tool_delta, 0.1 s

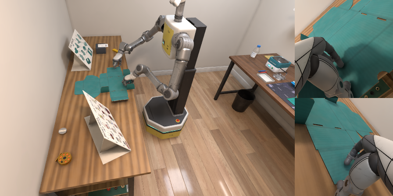R -260 1016 1521, -7 99 -10, -57 -12 -81, 24, tips 15 23 122, 17 78 124, 7 47 80, -11 44 71. L -121 1016 1227, -3 100 0, 100 3 9, 21, tips 15 -25 122, 17 -78 124, 7 -47 80, -11 -43 71. Base. Camera 1022, 4 69 72, 100 -6 0

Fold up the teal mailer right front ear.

R504505487485500500499t500502501i500500499m500500501r500500500 L499503513499499500521t497517503i499494502m500500500r500500500 B500500500
